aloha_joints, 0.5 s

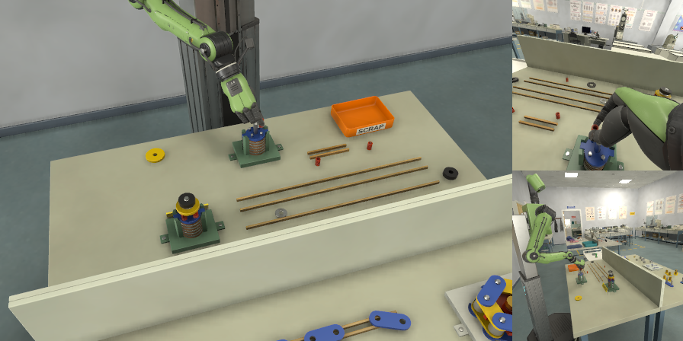R joints -38 12 122 -40 51, 309 -190 933, 23 36 -91, 85 -52 1, 2, tips 16 35 125, 16 59 125, 7 44 64, -10 42 58. Torso joints 902. Base. Camera 1044 -827 1749, -53 45 -72, 65 76 -1
[-0.657, 0.214, 2.121, -0.697, 0.895, 0.02, 0.016, 0.035, 0.125, 0.016, 0.059, 0.125, 0.007, 0.044, 0.064, -0.010, 0.042, 0.058, 0.902, 0.000, 0.000, 0.000]

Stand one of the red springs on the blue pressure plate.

[-0.633, 0.191, 2.004, -0.598, 0.862, 0.00, 0.016, 0.041, 0.123, 0.016, 0.053, 0.124, 0.006, 0.044, 0.064, -0.010, 0.041, 0.058, 0.902, 0.000, 0.000, 0.000]
